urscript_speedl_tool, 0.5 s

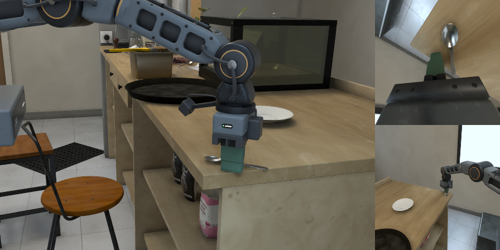R 87 278 692, 0 100 0, 37 0 93, 0. Camera 1160, 1 28 96, 100 -2 0

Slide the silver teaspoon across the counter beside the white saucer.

speedl(in_tool([0.008, 0.031, -0.013, 0.00, 0.00, 0.00]), a=5)
rq_move(255)
